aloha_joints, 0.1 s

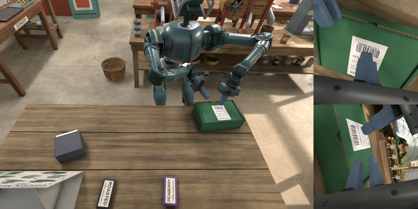R joints 91 13 -114 131 6 -101 29, 425 13 122, 94 20 -29, 30 -5 95, 12. L joints 111 31 -111 96 -72 64 52, 492 73 121, 10 -23 -97, 16 96 -22, 0. Torso joints 309. Base. Camera 1027 -518 828, -64 23 -73, 29 96 5
[1.929, 0.532, -1.929, 1.682, -1.250, 1.121, 0.903, 0.00, 1.581, 0.233, -1.988, 2.290, 0.109, -1.771, 0.513, 0.11, 0.309, 0.000, 0.000, 0.000]

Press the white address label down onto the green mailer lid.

[1.930, 0.535, -1.929, 1.685, -1.250, 1.120, 0.904, 0.00, 1.581, 0.233, -1.988, 2.290, 0.109, -1.771, 0.513, 0.11, 0.309, 0.000, 0.000, 0.000]
